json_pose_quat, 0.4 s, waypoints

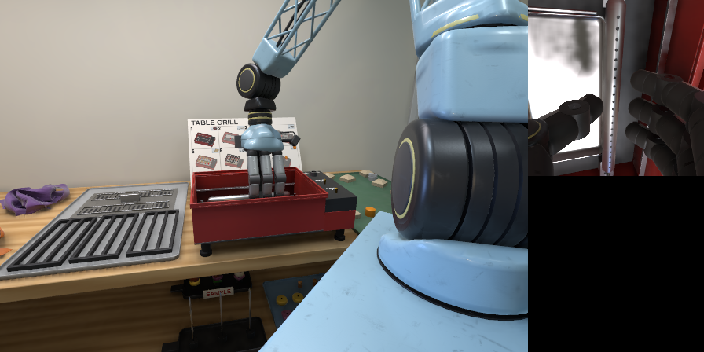R 457 -156 118, -19 18 -97, -73 63 26, 25, tips 0 -25 176, 30 22 178, 0 23 178, -30 22 178. Base. Camera 66 360 372, 57 -76 -30, -80 -60 0
{"arm": {"position": [0.457, -0.156, 0.118], "rotation": [0.049, 0.413, -0.901, -0.122], "gripper": 0.025, "thumb": [0.000, -0.025, 0.176], "index": [0.030, 0.022, 0.178], "middle": [0.000, 0.023, 0.178], "ring": [-0.030, 0.022, 0.178]}, "base": [0.000, 0.000, 0.000]}

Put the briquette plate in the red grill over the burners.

{"arm": {"position": [0.519, -0.146, 0.172], "rotation": [0.042, 0.414, -0.903, -0.110], "gripper": 0.024, "index": [0.030, 0.023, 0.178]}}
